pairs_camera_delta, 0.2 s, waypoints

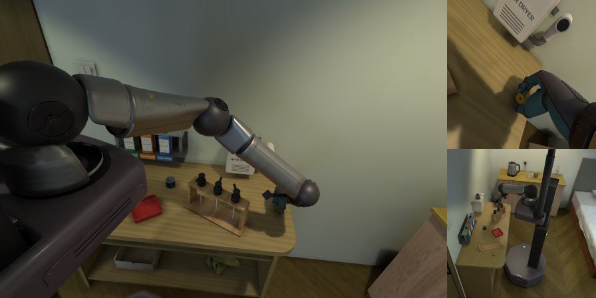R 209 224 882, -3 80 60, -4 -60 80, 21, tips 15 28 125, 24 64 126, 6 65 126, -10 40 66, -21 39 60. Base. Camera 676, 8 -83 -55

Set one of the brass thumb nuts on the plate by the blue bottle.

position x=+0 y=+0 z=+0 grip=-20 thumb thumb_x=+3 thumb_y=+28 thumb_z=-11 index index_x=-3 index_y=-13 index_z=-5 middle middle_x=-1 middle_y=-14 middle_z=-6 ring ring_x=+0 ring_y=+0 ring_z=-3 little little_x=+1 little_y=+0 little_z=-3
